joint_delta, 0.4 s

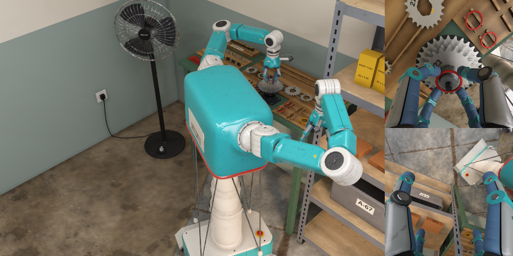R joints 86 93 -41 137 -50 103 163, 254 -298 260, 0 0 -100, 0 100 0, 126, tips 0 -73 123, 72 0 123, 0 72 123, -72 0 123. L joints 67 78 -51 124 -82 96 -7, 376 306 131, 0 0 -100, 37 -93 0, 40, tips 0 27 123, 26 0 123, 0 -27 123, -27 0 123. Torso joints 414. Base. Camera -471 -1231 1263, 20 74 -64, 95 -31 -7

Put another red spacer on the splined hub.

Ri500500500r500500500 L487498495503485490500485t500497499i496501499m499503499r504501499 B500500500
